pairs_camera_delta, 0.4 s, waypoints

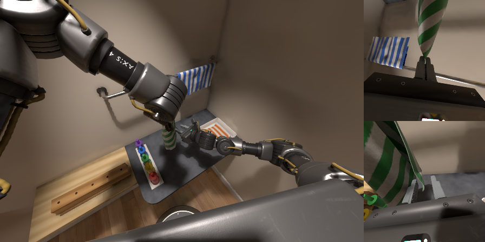R -13 46 726, -64 -23 74, 72 -53 46, 33. L -81 -88 549, -9 -27 96, -99 8 -7, 2. Base. Head -11 49. Camera 772, 0 -66 -75

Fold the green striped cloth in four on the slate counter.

R: position x=-10 y=-4 z=+12 rotation rx=+0.0 ry=+0.1 rz=+0.0 | L: position x=+0 y=+0 z=+0 rotation rx=+0.0 ry=+0.0 rz=+0.1 grip=-1 | base forward=+0 left=+0 turn_left=+0.0
